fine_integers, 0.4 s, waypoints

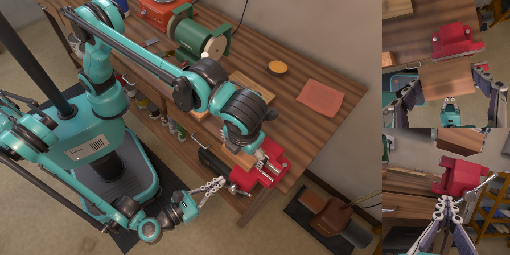R 606 364 20, -6 100 0, 100 6 0, 0. L 599 436 154, -6 25 -97, 97 23 0, 99. Camera 779 168 730, -47 27 -84, 52 85 -2
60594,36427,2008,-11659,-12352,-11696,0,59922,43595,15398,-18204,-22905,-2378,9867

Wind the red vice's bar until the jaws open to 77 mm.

66598,37749,-357,-11671,-12355,-11699,0,59904,43596,15431,-18194,-22911,-2382,8927
